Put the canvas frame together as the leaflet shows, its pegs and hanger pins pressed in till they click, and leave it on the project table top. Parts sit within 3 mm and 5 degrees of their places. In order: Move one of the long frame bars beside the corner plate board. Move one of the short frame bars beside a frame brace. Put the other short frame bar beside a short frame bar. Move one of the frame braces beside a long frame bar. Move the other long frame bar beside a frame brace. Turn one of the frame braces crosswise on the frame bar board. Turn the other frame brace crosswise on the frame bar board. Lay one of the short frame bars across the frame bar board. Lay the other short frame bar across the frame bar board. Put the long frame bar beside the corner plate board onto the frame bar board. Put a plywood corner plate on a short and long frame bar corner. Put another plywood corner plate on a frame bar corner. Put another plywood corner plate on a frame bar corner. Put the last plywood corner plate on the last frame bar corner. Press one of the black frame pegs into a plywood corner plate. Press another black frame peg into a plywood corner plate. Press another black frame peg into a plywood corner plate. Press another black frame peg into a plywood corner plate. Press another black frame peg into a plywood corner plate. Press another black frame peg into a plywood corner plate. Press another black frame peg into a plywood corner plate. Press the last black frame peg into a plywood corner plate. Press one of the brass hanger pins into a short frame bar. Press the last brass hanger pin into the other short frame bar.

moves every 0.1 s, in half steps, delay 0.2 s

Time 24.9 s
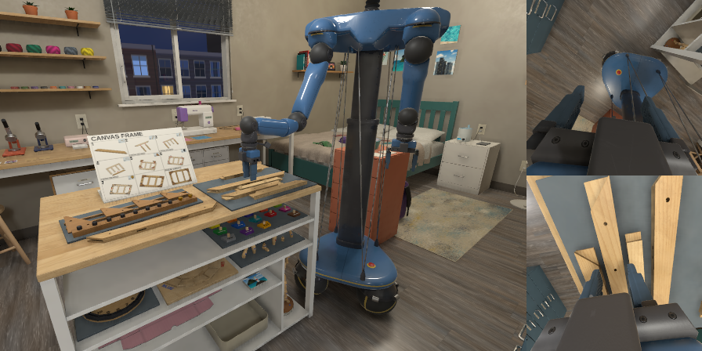C518 R485600539500600500441500581042e542545595 L654592548500600500409500541094e691547617

R516536512
R509520505
hold
hold
hold
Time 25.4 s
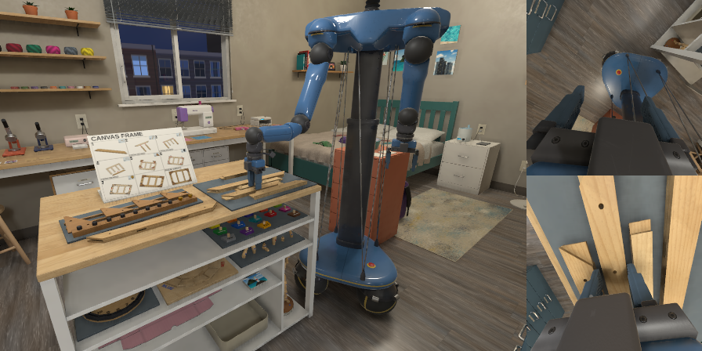C518 R490611542500600499440500580042e547548599 L654592548500600500409500541094e691547617

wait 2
R500504500
R500510500
R502510501
R502510501
R500512500
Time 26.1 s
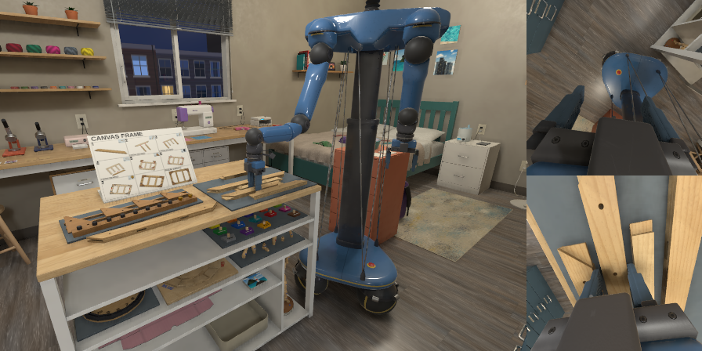C518 R490612542500600499440500580042e547548599 L654592548500600500409500541094e691547617

R500510500
R500510500
R500512500
hold
hold
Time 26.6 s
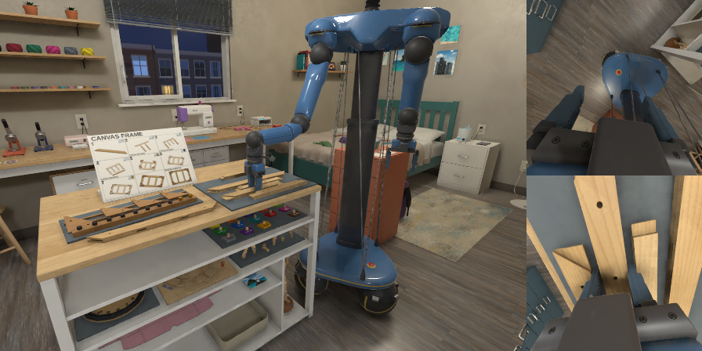C518 R490615542500600499440500580042e547548599 L654592548500600500409500541094e691547617

hold
R502500501500500500460
R502500501500500500460
R500500500500500500460
hold
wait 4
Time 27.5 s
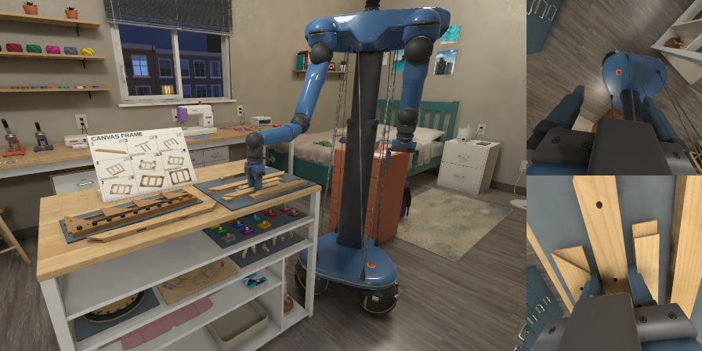C518 R490616542500600499440500580042e546548598 L654592548500600500409500541094e691547617

R500498500500500500490
R500498500500500500490
R500498500500500500490
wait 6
R502474501
R501450503
R492438514
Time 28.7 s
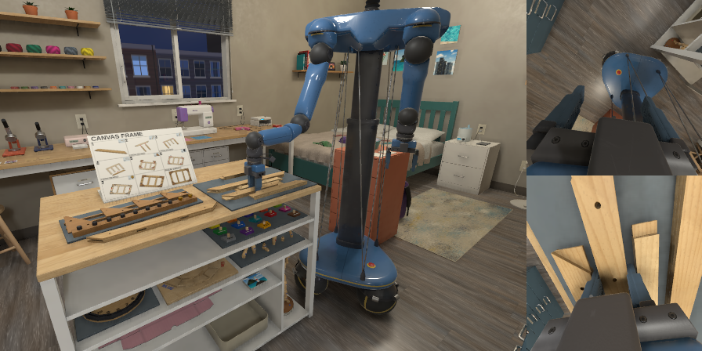C518 R490616542500600499440500580040e546548598 L654592548500600500409500541094e691547617

R481438530
R465460558
R449486586
R439500601
R436504606
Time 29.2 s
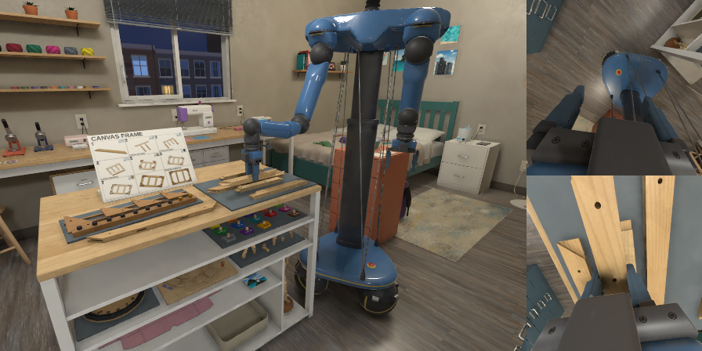C518 R487602547500600499440501580040e546549602 L654592547500600500409500541094e691547617

R435504608
R436504606
R436504606
R435502608
R435502608500502500500
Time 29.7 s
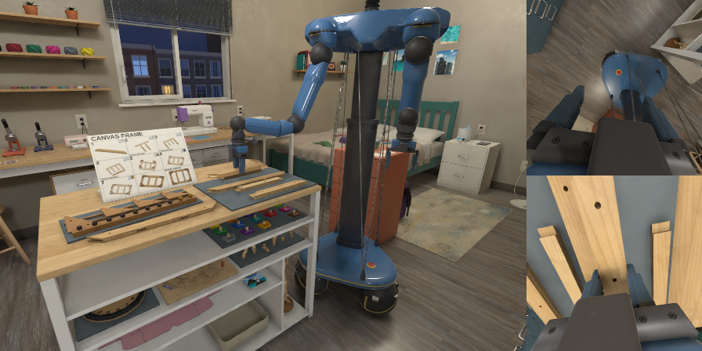C518 R469603578500600499440501580040e542549612 L654592548500600500409500541094e691547617

R435506604
R445522591
R457538572
R476550539
R491552511
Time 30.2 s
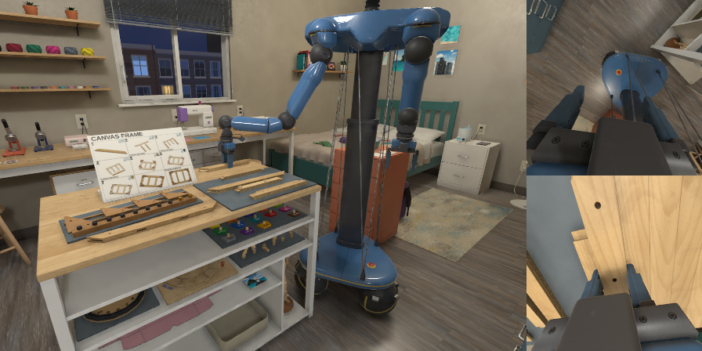C518 R452606607501600498441502580040e531545620 L654592548500600500409500541094e691547617

R501542498
R502526497501500503512
R501512498
R502502501500500500500
R500500500
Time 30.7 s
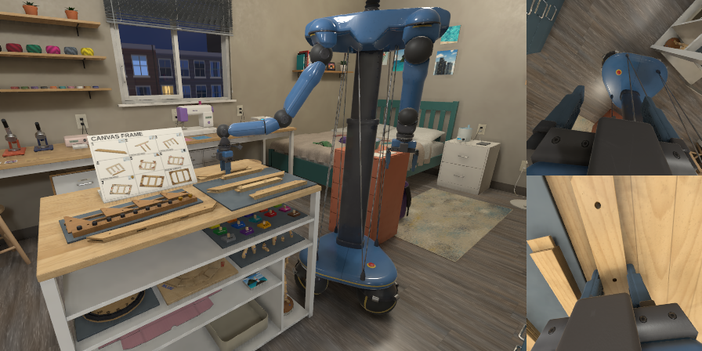C518 R449618612500600499441501581040e527543621 L654592547500600500409500541094e691547617

hold
hold
hold
hold
R500474500
R501446498
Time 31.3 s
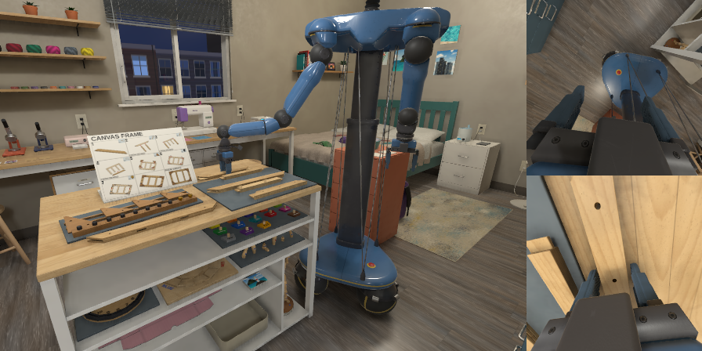C518 R449618612500600499441501581052e527543621 L654592548500600500409500541094e691547617

R509430491
R520428481500500500504
R543446455
R568472428
R585488410
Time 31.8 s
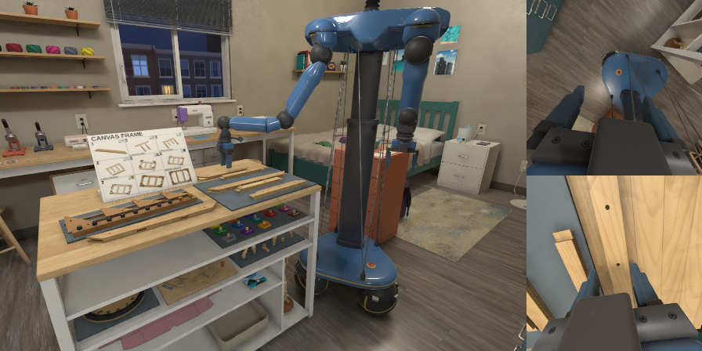C518 R451604610499600499441500581052e531545621 L654592548500600500409500541094e691547617

R591492402
R592494400499498497500
R591494402
R591494402
R591494402
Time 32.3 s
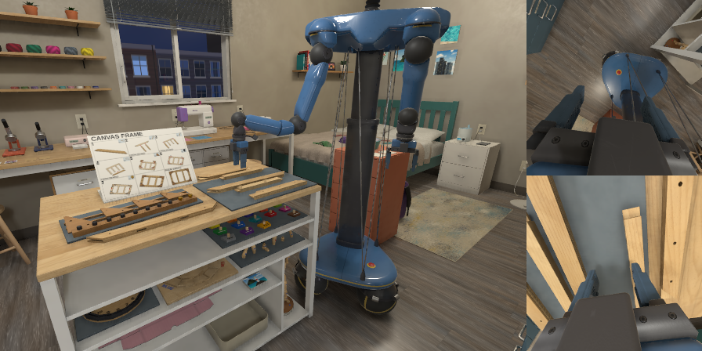C518 R473599586499600499440500580056e547552615 L654592547500600500409500541094e691547617

R594494401
R592494400
R590494401
R586494408501498498500
R567496430
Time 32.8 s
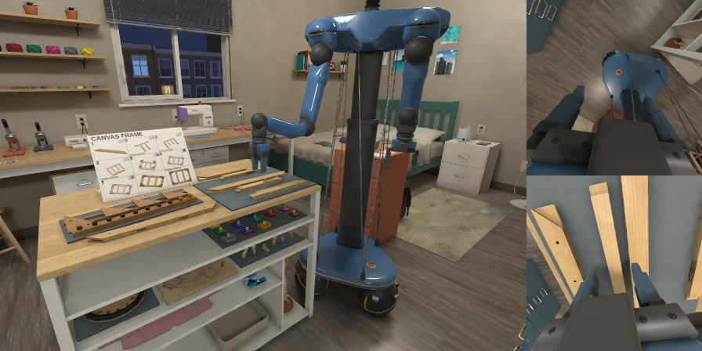C518 R497597559499600499440500580056e557554611 L654592548500600500409500541094e691547617

R544498454
R521498475
hold
R500500500
hold
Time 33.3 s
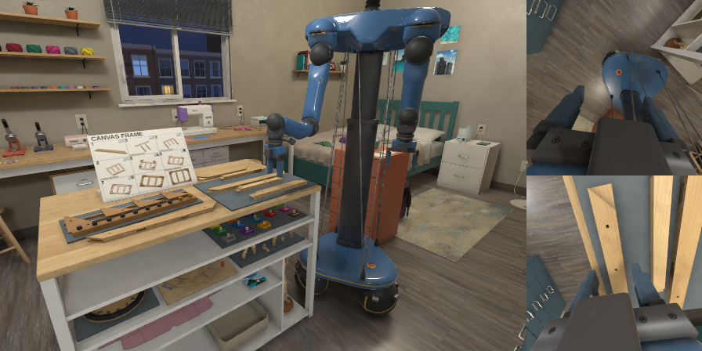C518 R513596542500600500439500580056e559553606 L654592547500600500409500541094e691547617

hold
hold
R511524509
R524550518
R527566522
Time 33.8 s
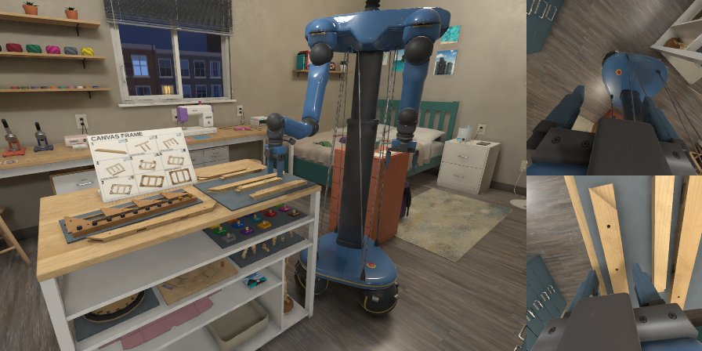C518 R513596542500600500439500580056e559553606 L654592548500600500409500541094e691547617

R523570520500502500500
R516560512
R505544503
R500524500
hold
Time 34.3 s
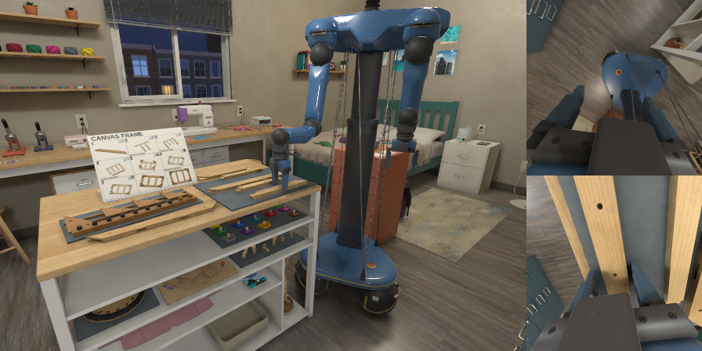C518 R519614547500600500440500580056e564555612 L654592548500600500409500541094e691547617

hold
R502498501499500502460
R502498501499500502460
R500500500500500500460
R498500499500500500460
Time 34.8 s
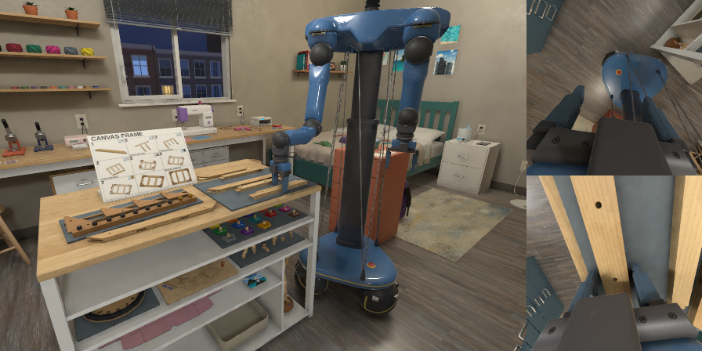C518 R519616547500600500440500580056e565555612 L654592548500600500409500541094e691547617

R498500499500500500461
hold
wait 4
R500476500
R498450503
R489436512
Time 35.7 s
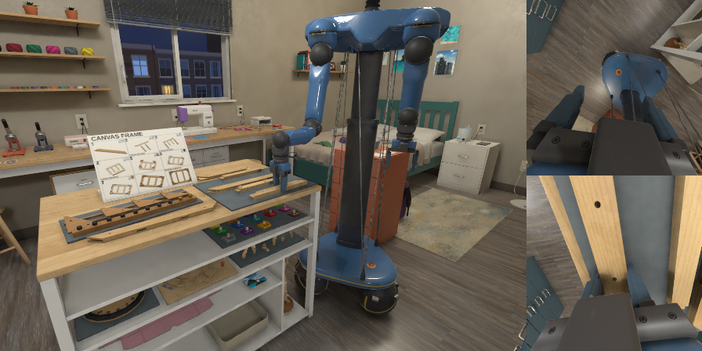C518 R519616547500600500440500580040e565555612 L654592548500600500409500541094e691547617

R475438525
R449460550
R426486571
R415500583
R410502587
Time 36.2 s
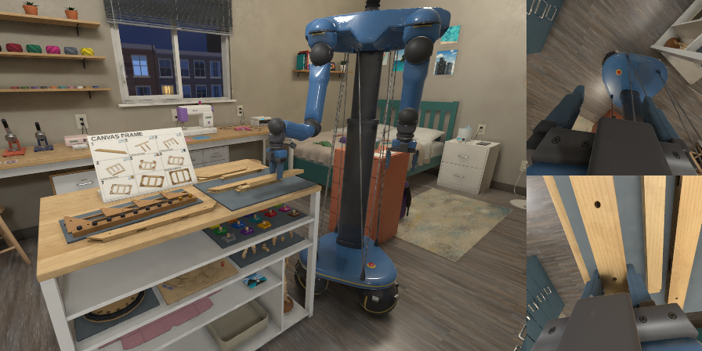C518 R514602551500600499440500580040e564555614 L654592547500600500409500541094e691547617

R407502588
R407502588
R408504591
R406504590
R406502590
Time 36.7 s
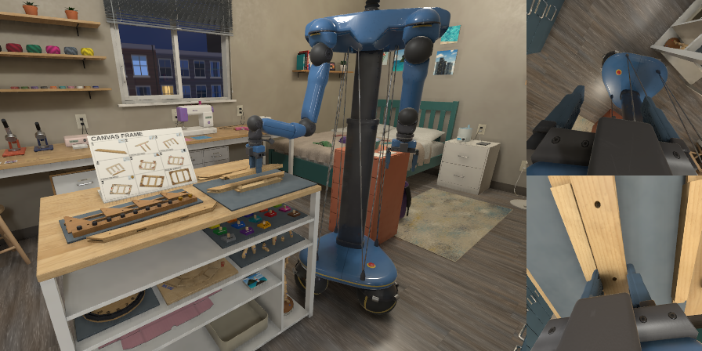C518 R488602577500600499440501580040e557554616 L654592548500600500409500541094e691547617

R406502590500502500500
R407502588
R409502589
R406502590
R410504587
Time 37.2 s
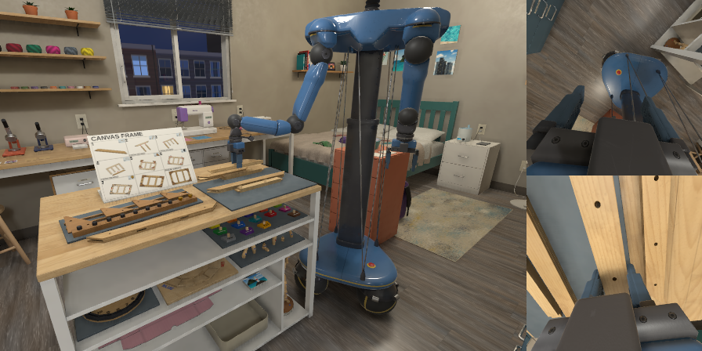C518 R463603601501600499441502581040e541550619 L654592548500600500409500541094e691547617

R420518577
R435536562
R462550536501500503500
R487554511
R500544500
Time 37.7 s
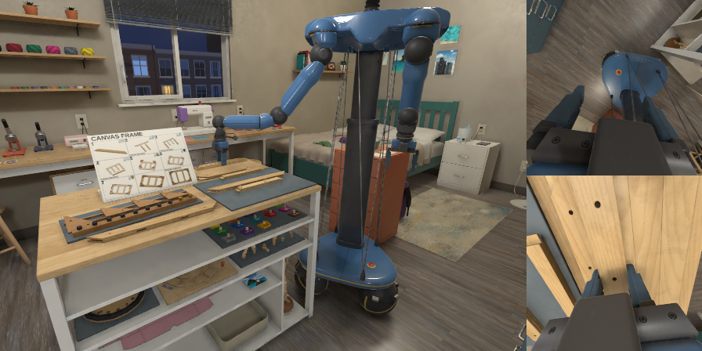C518 R441608624501600499441502581040e520539625 L654592548500600500409500541094e691547617

R501528498502500501512
R501512498
hold
hold
hold
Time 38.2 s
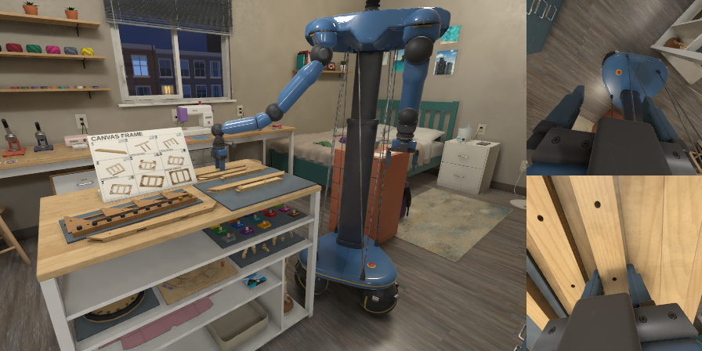C518 R439618625500600500441500581040e516536626 L654592547500600500409500541094e691547617

hold
hold
hold
R500478500
R500456500
R504438497
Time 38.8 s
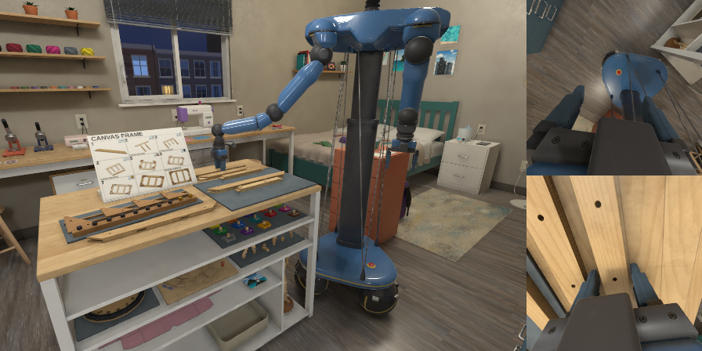C518 R440617625500600499441500581052e516536626 L654592548500600500409500541094e691547617

R513430493500500500494
R534442480
R559460464
R582474452
R596482444
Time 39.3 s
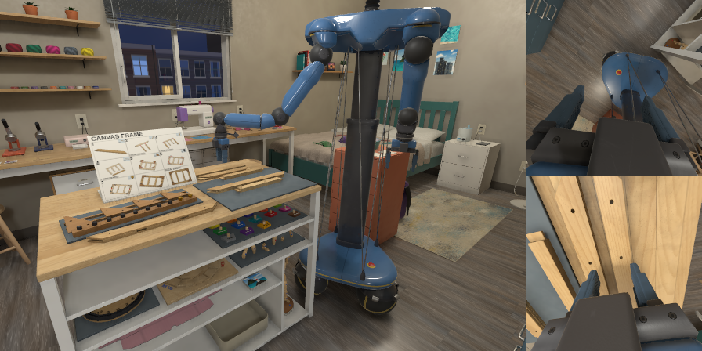C518 R443602623499600499441500581052e524541625 L654592548500600500409500541094e691547617

R598486443499498497500
R591488448
R568492460
R544494474
R521498487
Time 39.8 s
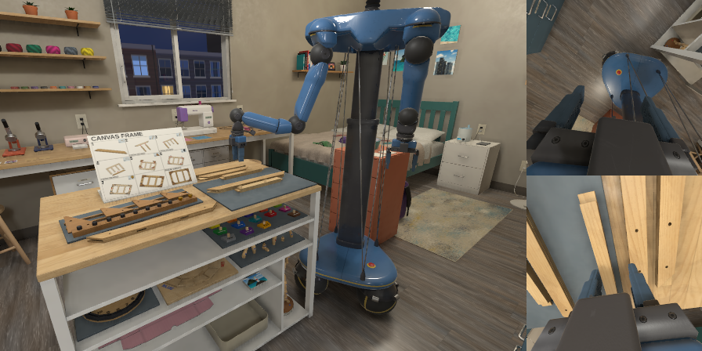C518 R469597607499600500440500580046e545552621 L654592547500600500409500541094e691547617

hold
hold
hold
R500526500
R500554500
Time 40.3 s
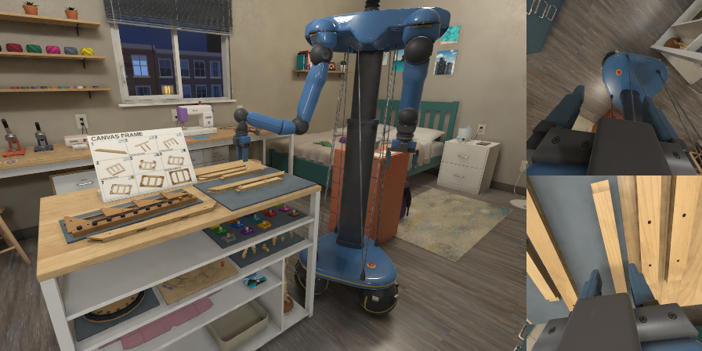C518 R473596605500600499440501580046e550553621 L654592548500600500409500541094e691547617

R500568500
R498570499502500501500
R498558499
R500540500
R500520500
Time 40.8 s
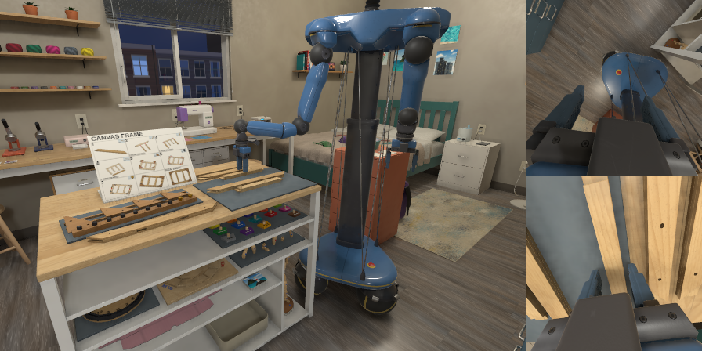C518 R473612605500600500440500580046e551553621 L654592548500600500409500541094e691547617

hold
hold
R500498500500500500460
R500500500500500500460
R500500500500500500460
hold
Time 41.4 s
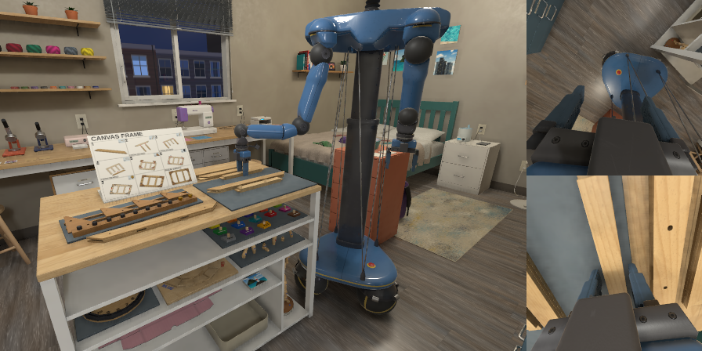C518 R473616605500600500440500580046e551553621 L654592548500600500409500541094e691547617

R502498501500500500466
hold
R500500500
hold
hold
hold
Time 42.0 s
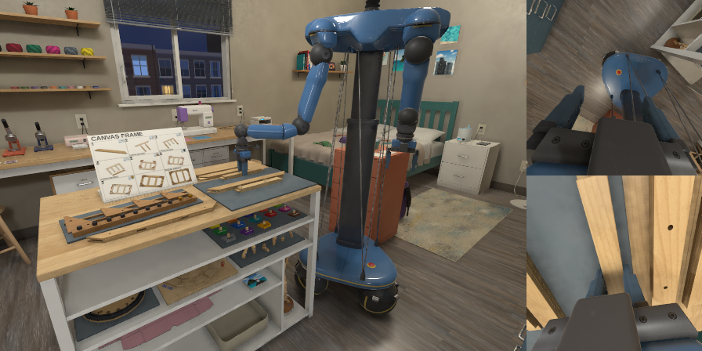C518 R473616605500600500440500580029e551553621 L654592548500600500409500541094e691547617

hold
R500474500
R503450499
R517438498
R536438497
R570460493
R599490491
